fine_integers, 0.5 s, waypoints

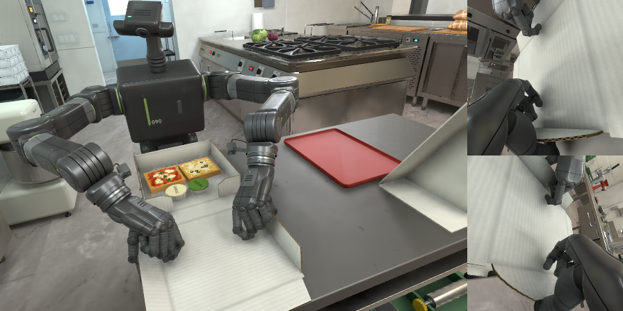R 740 -120 857, 34 -8 -94, 39 92 6, 16, tips 14 21 113, 18 61 111, 6 44 69, -10 40 61, -21 40 55. L 733 95 851, 33 22 -92, -51 86 2, 27, tips 16 -17 106, 16 -75 107, 6 -44 74, -10 -40 66, -21 -39 59. Base. Camera 1169 -98 1279, -85 28 -46, 34 94 -6
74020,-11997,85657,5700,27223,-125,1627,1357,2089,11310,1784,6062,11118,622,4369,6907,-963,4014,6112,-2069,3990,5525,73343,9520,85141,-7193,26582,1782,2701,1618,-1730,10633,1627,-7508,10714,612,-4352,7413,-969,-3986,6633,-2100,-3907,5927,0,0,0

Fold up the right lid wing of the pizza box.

74137,-11054,85404,5565,26313,-3938,2741,1669,1463,10320,1634,7798,10788,622,4369,7407,-963,3914,6412,-2069,3990,5725,73147,9268,84094,-7122,26676,2027,2947,1729,-1644,10365,1527,-8208,11114,613,-4361,7413,-971,-3990,6607,-2039,-3902,5960,-2,17,6
